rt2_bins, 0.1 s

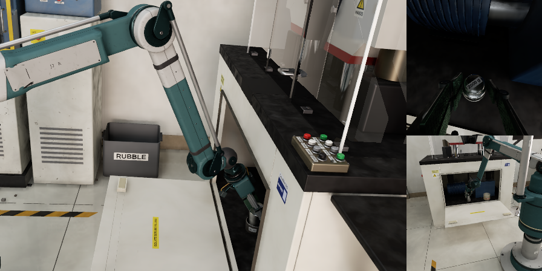R 1015 440 85, 55 10 -83, 17 -98 0, 65. Camera 547 -932 1035, 14 90 -41, 99 -10 10

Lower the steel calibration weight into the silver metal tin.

0 128 128 123 128 128 128 168
